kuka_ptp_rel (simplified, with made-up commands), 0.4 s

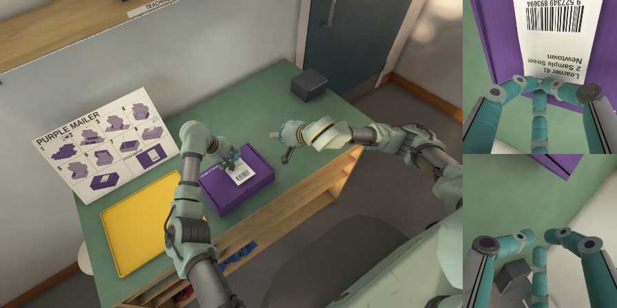R joints 46 40 -51 124 60 -109 92, 561 -196 966, 71 3 -70, 70 2 71, 14, tips 0 -15 146, 13 7 146, -13 7 147. L joints 63 5 -49 59 98 -106 16, 612 -22 913, 2 -41 -91, -52 77 -36, 6, tips 0 10 146, 10 -6 147, -9 -6 146. Torso joints 408. Base. Camera 135 165 1670, 54 -21 -82, -53 -84 -13

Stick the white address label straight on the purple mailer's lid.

R: PTP_REL {A1 -0.06, A2 0.09, A3 0.00, A4 0.62, A5 0.13, A6 -0.55, A7 0.51}
R: GRIP(13.9)
L: PTP_REL {A1 -0.77, A2 3.94, A3 -1.82, A4 12.73, A5 4.48, A6 -4.19, A7 11.24}
L: GRIP(12.3)
L: SET_thumb({thumb_x 0.0, thumb_y -2.0, thumb_z 0.0})
